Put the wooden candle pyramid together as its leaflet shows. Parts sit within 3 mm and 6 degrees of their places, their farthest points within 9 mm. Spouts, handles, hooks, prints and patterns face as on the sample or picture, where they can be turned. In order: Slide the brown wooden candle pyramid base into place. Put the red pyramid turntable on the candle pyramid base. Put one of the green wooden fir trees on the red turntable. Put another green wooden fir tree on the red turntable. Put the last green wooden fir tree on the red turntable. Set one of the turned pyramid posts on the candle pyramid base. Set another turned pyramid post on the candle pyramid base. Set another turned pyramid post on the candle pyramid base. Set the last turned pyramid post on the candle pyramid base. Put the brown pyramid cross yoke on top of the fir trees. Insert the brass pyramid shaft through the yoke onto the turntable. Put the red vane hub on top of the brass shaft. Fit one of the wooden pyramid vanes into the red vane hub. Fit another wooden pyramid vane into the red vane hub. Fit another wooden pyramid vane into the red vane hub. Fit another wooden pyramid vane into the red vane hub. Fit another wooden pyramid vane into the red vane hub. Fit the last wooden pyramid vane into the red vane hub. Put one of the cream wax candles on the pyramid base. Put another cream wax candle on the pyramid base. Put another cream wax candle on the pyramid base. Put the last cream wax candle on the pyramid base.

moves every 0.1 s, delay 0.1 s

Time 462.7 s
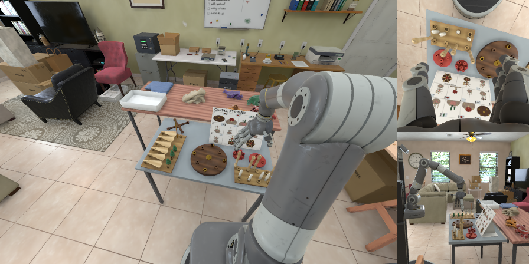C545 R573646373500600500400500503152t500408676i530590678m500590678r470590678e548531289 E501544

hold
Ri500503499r500503499
Ri500513494r500513494
Ri500520490r500520490
Ri500528482r500528482
Ri500522485r500522485
Ri500515489r500515489
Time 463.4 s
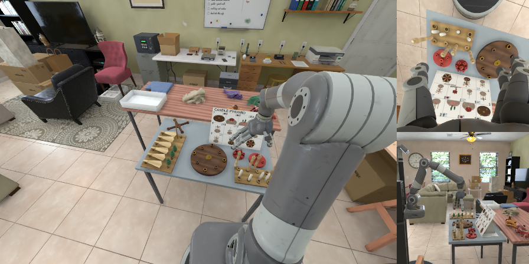C545 R573646373500600500400500503152t500407676i530618663m500590678r470618663e548531289 E501544

Ri500507494r500507494
hold
Rt500501500m500499500
R499496501t500502501m500498501
R497490504t500508503i500502499m500487504r500502499
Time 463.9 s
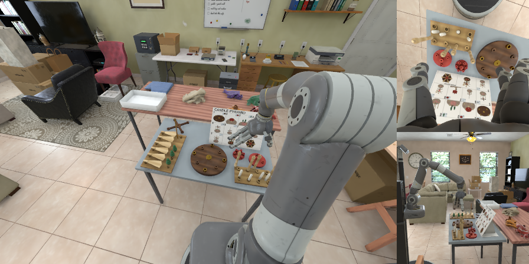C545 R573645373500600500400500503152t500408676i530621660m500589678r470621660e548531289 E501544

R490492511500501500500t500504500i500504496m500497500r500504496
R481499521t500507502i500502498m500490503r500502498
R474510529500502500500t500516504i500496503m500475504r500496503
R470518532500503500500t500501500i500501499m500499500r500501499
R470523532500503500500t500508502i500496503m500489502r500496503
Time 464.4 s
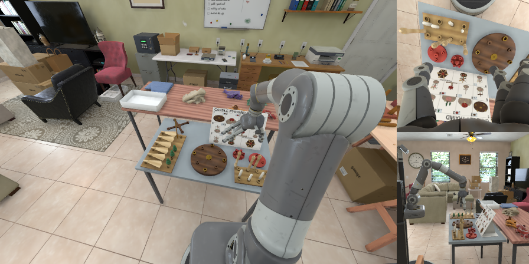C545 R562647386500600500400500506124t500421680i530621660m500568683r470621660e547535298 E501544

R471526532t500491496i500504497m500517495r500504497
R471528532501502500500
R471528531501503500500
R472528531501503500500
R472528531501503500500t500499499
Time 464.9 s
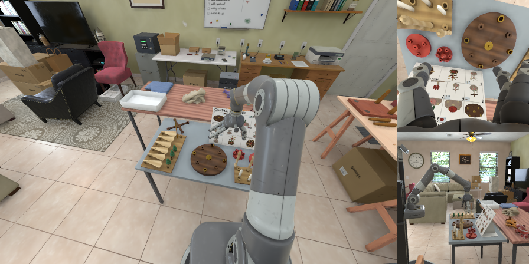C545 R546662403500600499401500511149t500413676i530625657m500584679r470625657e543546317 E501544

R472529531501503500500
R473529530501502500500
R474531529501502500500
R474532529501503501500
R475534528501503501500
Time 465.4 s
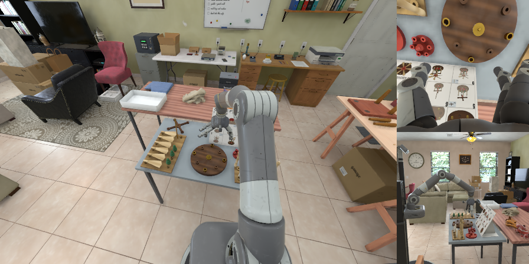C545 R531679420500600499401500517149t500413676i530625657m500585679r470625657e537563334 E501544

R477536526502503500500
R482536520
R488534514501501500500
R495528508
R499520503
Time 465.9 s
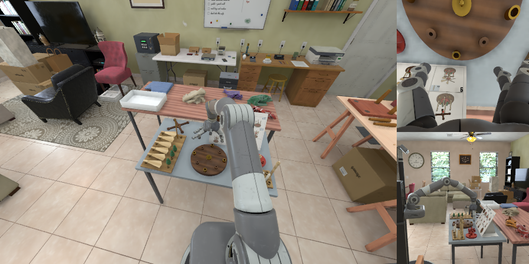C545 R522697429501600499402501520149t500413676i530625657m500585679r470625657e532581344 E501544

R500511500
hold
hold
hold
hold
R504504494
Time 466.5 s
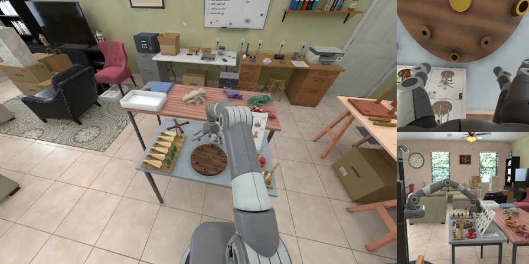C545 R522700430500600500402500520149t500413676i530625657m500585679r470625657e532582345 E501544

R507509490
R505515492
R501520496
R500519496
R499513494
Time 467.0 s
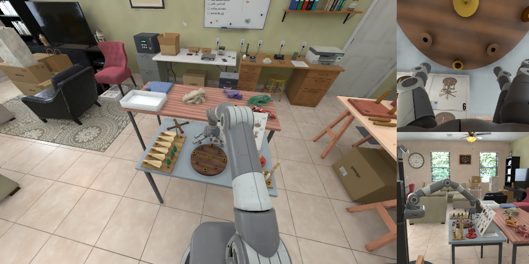C545 R524708426500600500402500520149t500413676i530625657m500585679r470625657e533583345 E501544

R499506491
R498502488
R497500487
R497500485
R496500483
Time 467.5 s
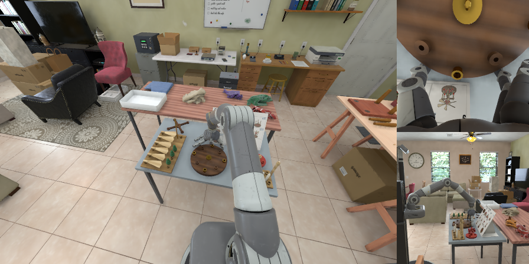C545 R523710422500600501402500519149t500413676i530625657m500585679r470625657e533581344 E501544

R495500483m500500499
R496500487
hold
Rt500500501
hold
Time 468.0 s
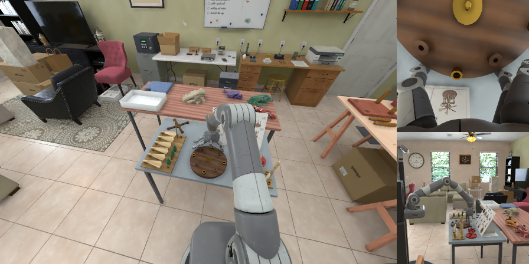C545 R523710418500600501402500520151t500412675i530625657m500586678r470625657e533578342 E501544

Rt500501501
hold
Rm500500501
hold
Rt500502501m500500501
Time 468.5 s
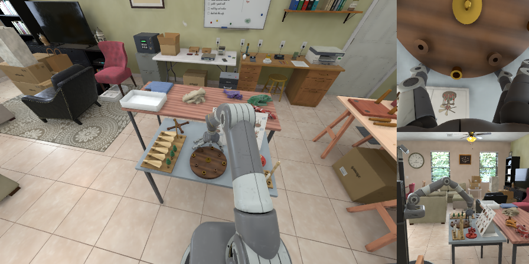C545 R522710418500600500402500520152t500411676i530625657m500586678r470625657e532577343 E501544

hold
Rt500503500
R499500500t500502501m500498501
R500500502t500504501i500498502m500492502r500498502
R500500504t500507502i500493506m500488503r500493506
R501500505i500490508r500490508
R501495504i500491507m500494501r500491507
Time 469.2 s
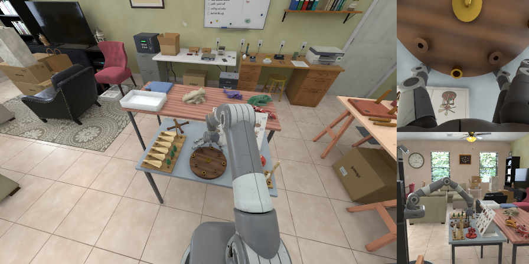C545 R522710419500600500402500520140t500415677i530621660m500579680r470621660e533579343 E501544

R501487501t500501500i500492506m500500499r500492506
R501480500t500494498i500509493m500510497r500509493
R500478500t500497498m500506497
R501477500t500507498m500495498
R504476499500501500500t500514499m500490499e499485491
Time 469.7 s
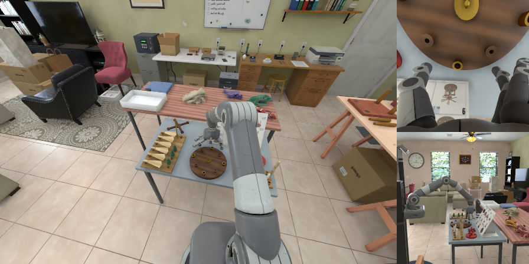C545 R522701419500600500402500520144t500415676i530622660m500582678r470622660e533573340 E501544

R515474496500506501500t500513500m500489500
R529475491500512501500t500509500m500488500
R542480487500516501500m500488500
R548485485500518501500t500504500m500488500
R551491485500519501500t500506500m500488500
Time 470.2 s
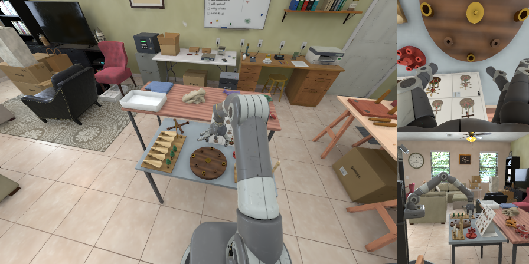C545 R537689415499600501408499539110t500430676i530623659m500563678r470623659e540562333 E501544

R551495485500519501500t500508499m500488500
R552497484500520500500t500509500m500488500
R552497484500519500500t500509500m500488500
R551498484500519501500t500509500m500488500
R552499484500519501500t500509500m500488500
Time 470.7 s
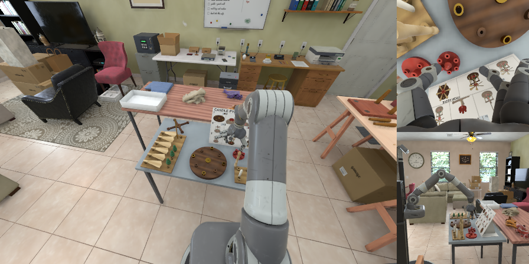C545 R566686406498600502428497570082t500440676i530623659m500545678r470623659e551557327 E501544

R552501484501519500500t500509500m500488500
R551502484501519500500t500510500m500488500
R549506485500519500500t500511500m500495500e515504499
R548510486500518500500t500512500m500495500e515507502
R540517488501515500500t500512500e516510504
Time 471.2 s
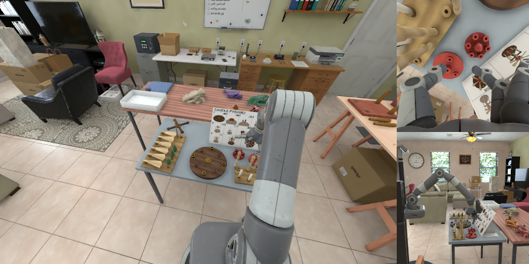C545 R594688397498600504459495591054t500453676i530623659m500531678r470623659e561558326 E501544

R529522491501511500500t500512500
R517523494500506500500
R506520498t500507498i500500499m500488497r500500499
R500512500t500505500i500502498m500499500r500502498
Rt500507499i500501499m500492498r500501499
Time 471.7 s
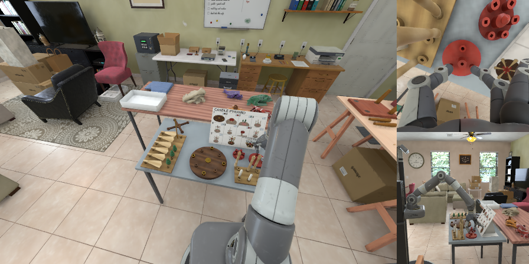C545 R605699394498600505472495596033t500467676i530621660m500523677r470621660e566564329 E501544

Rt500503500i500505495m500505501r500505495
Rt500501500
hold
Ri500503497m500503501r500503497
Ri500503497r500503497
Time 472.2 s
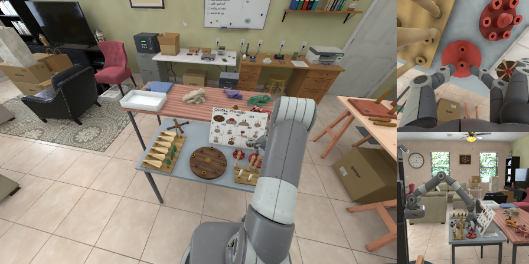C545 R605699394498600505472495596034t500470675i530619662m500527678r470619662e566564329 E501544

Ri500503497r500503497
Ri500503497r500503497
R499505500i500503497r500503497
R499511500t500501500i500506494m500498500r500506494
R499514500t500504500m500495500
R500513500m500495500
R500508500t500504500m500495500
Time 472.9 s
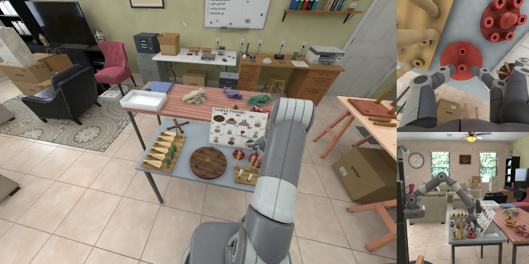C545 R605704394498600505472495596029t500472675i530618662m500525678r470619662e567567331 E501544

R500504500t500504501m500495500
Rt500504501m500495500
Rt500504500m500495500
R500496500t500502499m500498499
R500492500t500511496i500504497m500484493r500503497
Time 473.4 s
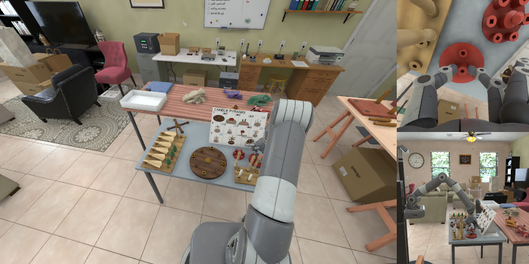C545 R605706394498600505472495596020t500476676i530619662m500520679r470619662e567567331 E501544

R500492500t500520491i500500499m500470485r500499500
Rt500525489i500496503m500463480r500496503
Ri500492506m500464481r500495504
Ri500492506r500496503
R500499500i500492505
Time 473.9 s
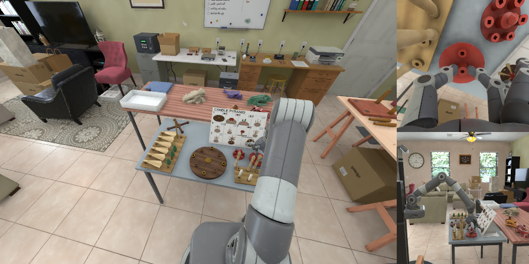C545 R605703394498600505472495596016t500478675i530615665m500518677r470611668e567566330 E501544

R499493500i500492505r500498501
R497484502i500492505r500498501
R487475507i500492505r500498501
R474471514500501500500i500492505r500495503
R465473520
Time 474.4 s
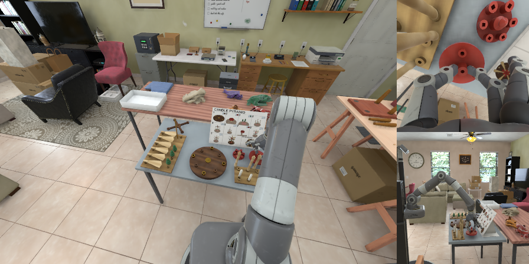C545 R600695396498600505472494596016t500478675i530603673m500518677r470608670e562561328 E501544

R459479523500501499500i500496502r500495503
R456484524
R454486523499501500500
R453488518499502500500
R451488514i500499500r500498501
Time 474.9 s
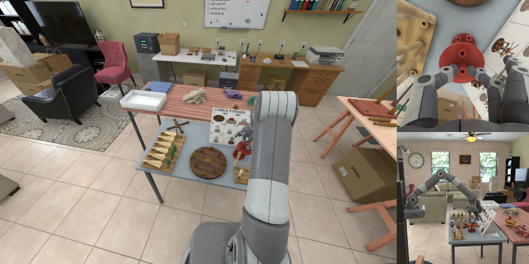C545 R580685407500600505474495597016t500478675i530597676m500518677r470603673e550559329 E501544

R450487508
R450486501500501500500
R450487494i500498501r500499500
R451487488500501500500
R453487481r500498501e475484481
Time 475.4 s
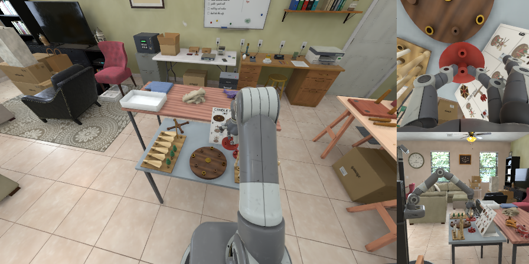C545 R549678410500600505477495597016t500479675i530596676m500518677r470600674e534553324 E501544

R455488476500501500500i500499500r500497501
R457492473
R458498472499501501500
R462511474499501501500r500497501
R468525479499501500500
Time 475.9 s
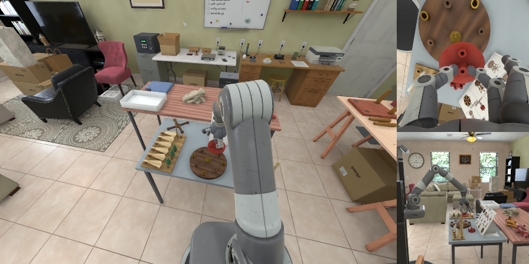C545 R527674397500600505479495598016t500479675i530594676m500518677r470597675e524546315 E501544

R479534485
R489537492500501500500
R496531497
R499521500
R500510500
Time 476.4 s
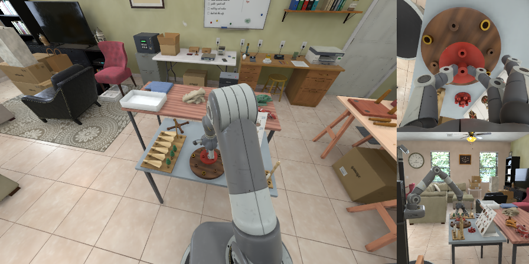C545 R516690390501600504480496598016t500479675i530594676m500518677r470595676e518550319 E501544

R501503499
hold
hold
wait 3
R499501500
R499503499500501500500
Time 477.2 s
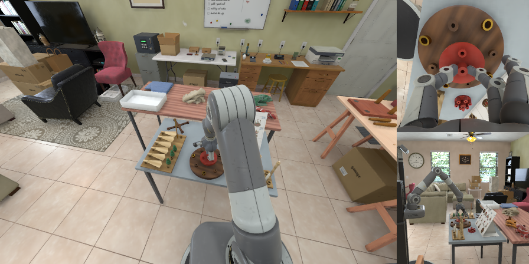C545 R517693390500600504480496598016t500479675i530594676m500518677r470595676e518552320 E501544

R499505499501502500500
R500506500
R500507500
R500508500
R500509499
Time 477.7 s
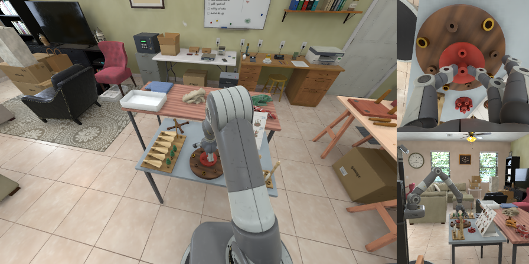C545 R516697390500600505482495598016t500479675i530594676m500518677r470595676e518553322 E501544

R500508499
R500505500
hold
hold
R500505499499500501500
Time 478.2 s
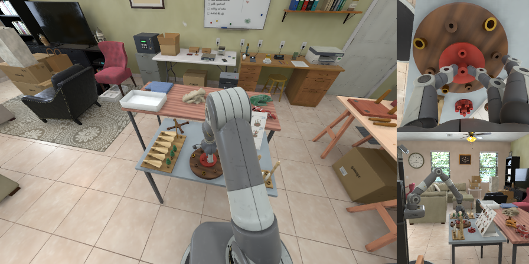C545 R516699390500600505482495598016t500479675i530594676m500518677r470595676e518554323 E501544

R500507500
R500507500499500501500
hold
hold
R500509499
R500511499500501499500
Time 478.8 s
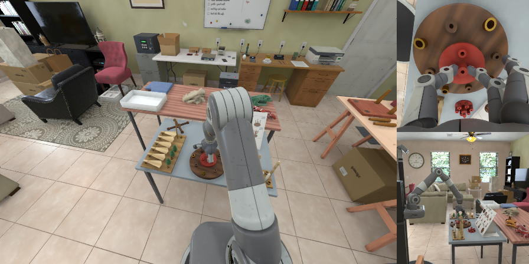C545 R516699391499600505482495598016t500479675i530594676m500518677r470595676e519555324 E501544

hold
R500511499500500499500
hold
R500510499
hold
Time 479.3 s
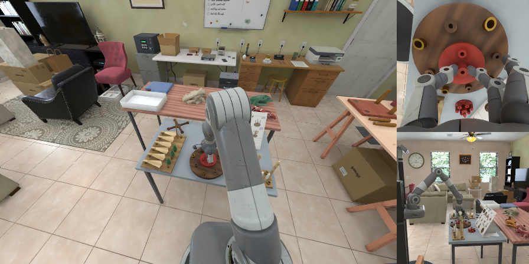C545 R516699391500600506483494598015t500479675i530594676m500517676r470595676e518555324 E501544

R500513499
R500515499500501501500
hold
R500514499499500500500
hold
hold
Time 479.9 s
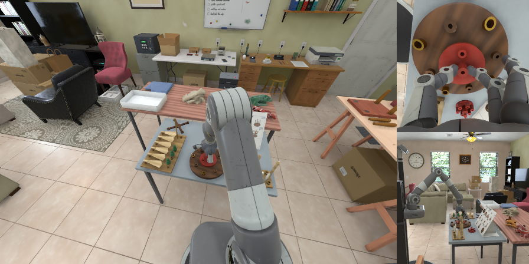C545 R516699391499600506483494598015t500479674i530594676m500518676r470595676e518555324 E501544

R500511499t500512496m500481493
R500507499t500499500m500499500
R500504499t500498500m500501500
R500501500t500499500m500499500
R500500500t500498501m500500499
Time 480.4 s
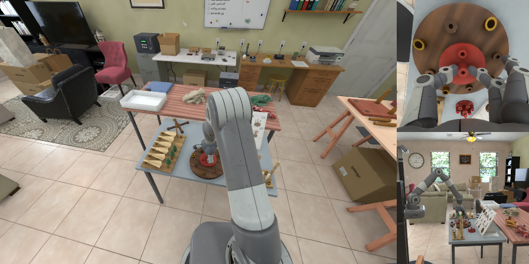C545 R516699390500600505483495598019t500478674i530594676m500521677r470595676e518554323 E501544

R500499500t500498500
R500493500t500498500
R500485500
R497477500500499500500
R492474501500498500500i500504498m500501500r500504498
R477474505500493500500t500499501i500515492m500503501r500515492
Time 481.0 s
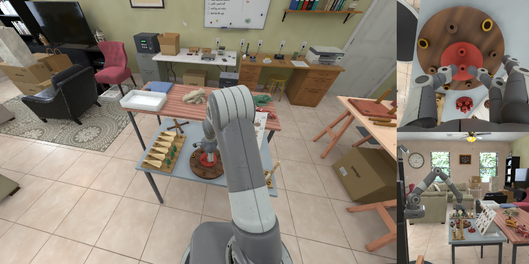C545 R515692390499600506482494598022t500476674i530594676m500520676r470595676e518550318 E501544

R462477507500489500500t500498501i500520489r500520489
R452483508500487500500i500520488m500503501r500520488
R449487509499486500500i500516488m500502501r500515489
R448491510499486500500t500499501i500511491m500502501r500510492e478510503
R447493510500486500500t500499501e477512504
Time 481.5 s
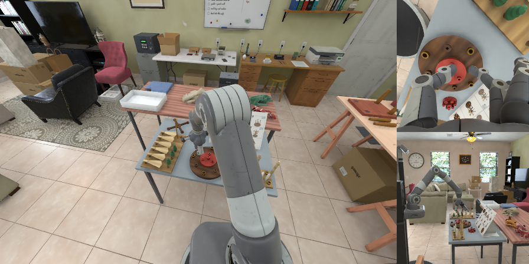C545 R492681394498600505461495592027t500474675i530619662m500524678r470619662e510551316 E501544

R446496509500486500500i500504497
R447497509500486500500r500504496
R448501510501487500500
R451506509501487501500r500503497
R461513507500490501500r500503497
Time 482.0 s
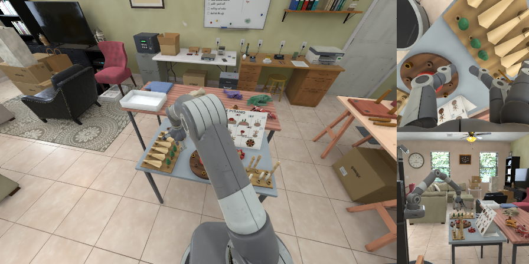C545 R463680400498600504438495578028t500473676i530625657m500525678r470621660e499561321 E501544

R473519505500493501500
R486520502500496501500
R496517500r500503497
R501509500
hold
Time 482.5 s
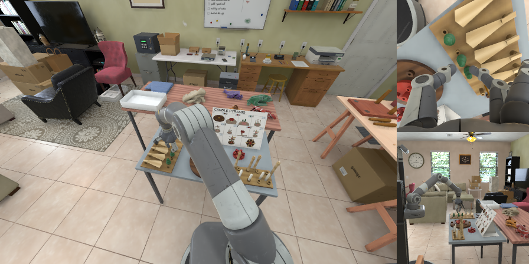C545 R452689402497600503431496572028t500473676i530625657m500525678r470620661e495569325 E501544

Rr500503497
hold
Rr500503497
Rr500503497
Rr500503497
Rr500503497
R500501500
R500505501r500505496
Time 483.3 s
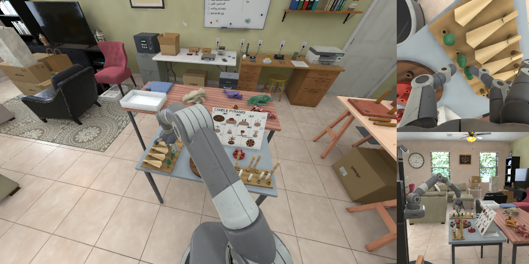C545 R453689402496600503431495572028t500473676i530625657m500525678r470616664e495569325 E501544

R499510501r500506495
R500513501501500500500
R500514500t500504500m500496500r500507494
R500512500t500505500m500495500
R500510500t500505500
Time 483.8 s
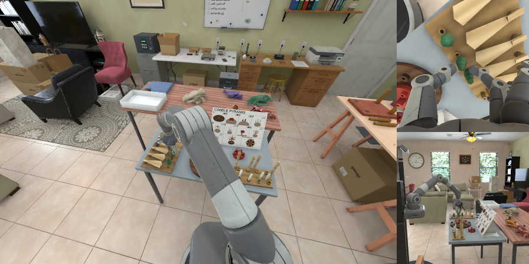C545 R452695402496600504431495572026t500474676i530625657m500523678r470621661e494572327 E501544

Rt500505500m500495500
Rt500505500m500495500
Rt500505500m500495500
Rt500504499m500494498
R500496500t500513495i500497503m500480491r500497503
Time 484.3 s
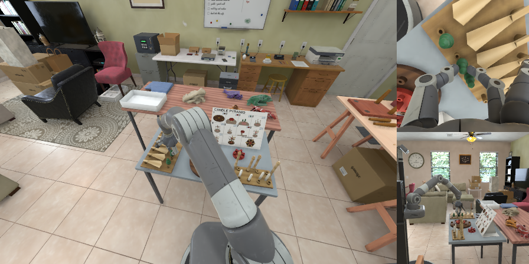C545 R452697402496600504431494572015t500480676i530625657m500518679r470625657e494573327 E501544

R500492500t500521489i500493506m500467482r500493506
R500491500t500524488i500492506m500464480r500491508
R500492500t500525488i500492506m500464480r500492506
R500495500t500524489i500492506r500492506
Ri500492505r500493505
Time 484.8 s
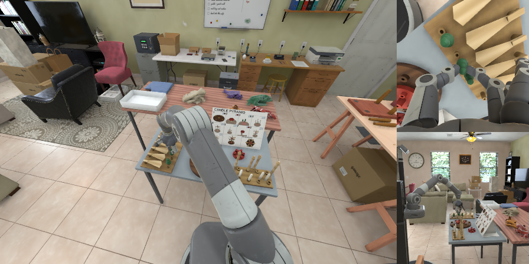C545 R452694402496600504431494572011t500482675i530616664m500517677r470616664e494571326 E501544

Ri500492505r500497502
Ri500492505
R501498500i500492505
R503492499i500492505
R508485498i500493504
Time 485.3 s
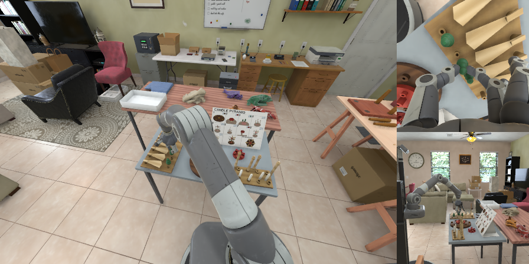C545 R452693402496600504431494572011t500482675i530605671m500517677r470605672e494570326 E501544

R521479495
R533477492
R541480490
R544484489
R546487489
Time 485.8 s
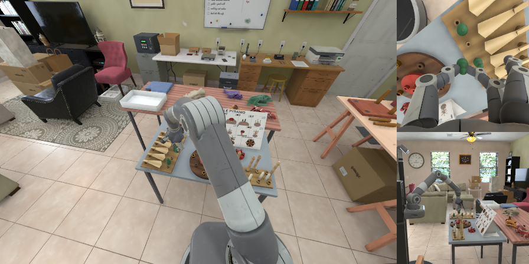C545 R468682398496600505431494572011t500482675i530598675m500516677r470605672e506556320 E501544

R546489488
R547491488
R546493488500501500500
R545497489
R543502490
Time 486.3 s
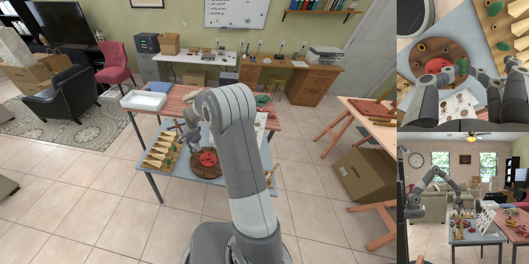C545 R494677391495600506432493573011t500482675i530598675m500516677r470605672e519546313 E501544

R533509492
R522515494
R511516497e498505506
R504514499500500499500
R500508500
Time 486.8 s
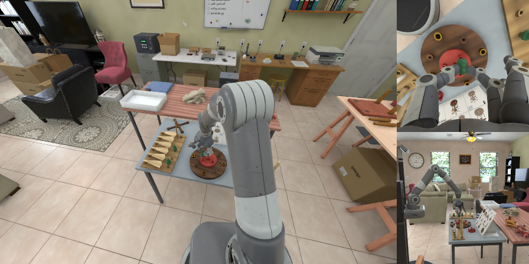C545 R507683388496600505432493573011t500482675i530598675m500516677r470605672e522546315 E501544

hold
hold
hold
hold
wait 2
R500503500
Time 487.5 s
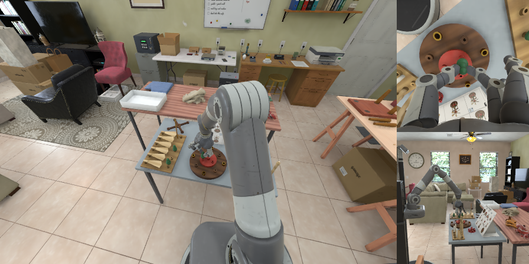C545 R507684388496600505432494573011t500482675i530598675m500516677r470605672e522546315 E501544

R499507499
R499508498500500499500
R497507498501500497500
R495505498502500494500
R494505498502500491500
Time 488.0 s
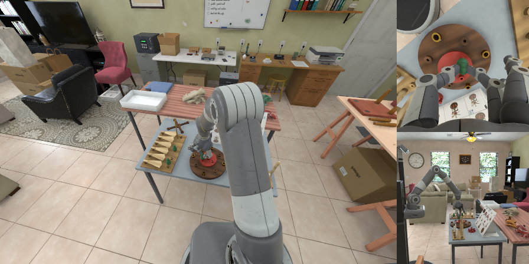C545 R506688387501600507431496573011t500482675i530598675m500516677r470605672e518548315 E501544

R495508499502500493500
R498510500501500496500
hold
R502506500500500501500
R504505501499500504500
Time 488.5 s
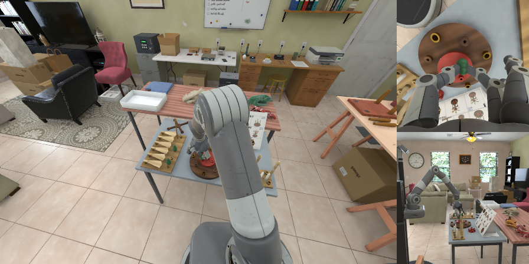C545 R505689388508599508431499573011t500482675i530598675m500517677r470605672e512549315 E501544

R507503502498500507500
R508503502497500508500
R506503501498500507500
R503502500499500504500
R502502500
